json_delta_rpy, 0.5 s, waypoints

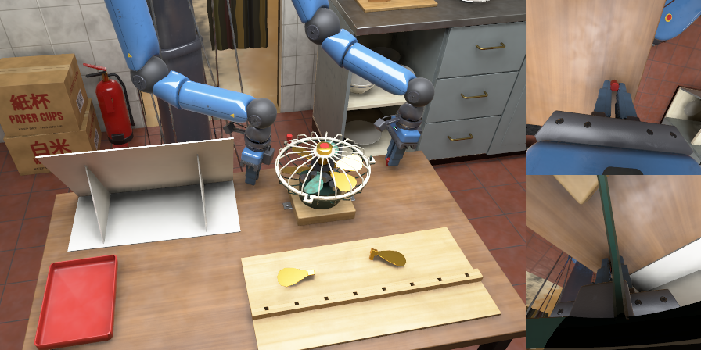R 369 -58 19, -11 -7 -99, 54 -84 0, 13. L 554 307 19, -7 -13 -99, -89 46 0, 13. Base. Camera 1171 -617 901, -60 45 -67, 60 80 -1

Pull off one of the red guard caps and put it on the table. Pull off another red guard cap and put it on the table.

{"right": {"position": {"x": 0.2, "y": -1.0, "z": -0.3}, "rotation": {"roll": 0.1, "pitch": 0.0, "yaw": -0.1}, "grip": 0.34}, "left": {"position": {"x": 0.0, "y": -0.2, "z": 0.2}, "grip": 0.00}, "base": {"forward": 0.1, "left": -0.1, "turn_left": 0.0}}
